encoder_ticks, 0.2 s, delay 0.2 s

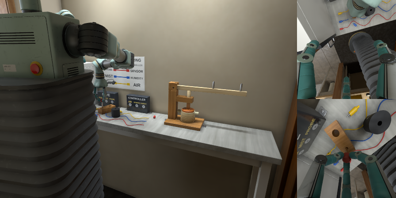R joints 75 5 -91 68 -133 99 38, 547 13 943, 0 0 -100, -100 7 0, 16, tips 0 -16 146, 14 8 146, -14 8 145. L joints 105 34 -84 111 -116 123 -53, 432 136 1217, 0 0 -100, 0 -100 0, 142, tips 0 82 147, 71 -41 147, -71 -41 147. Torso joints 491. Base. Camera -590 -536 1296, 94 18 -28, 19 -98 -1
2903,2108,1013,2821,529,3172,2475,16,0,-16,146,14,8,146,-14,8,145,3240,2438,1096,3315,732,3445,1440,142,0,82,147,71,-41,147,-71,-41,147,491,0,0,2048

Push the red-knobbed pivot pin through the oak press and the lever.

2968,2154,1055,2893,558,3240,2456,2,0,-6,141,1,1,138,-3,1,139,3241,2438,1096,3314,732,3445,1440,142,0,82,147,71,-41,147,-71,-41,147,490,0,0,2048
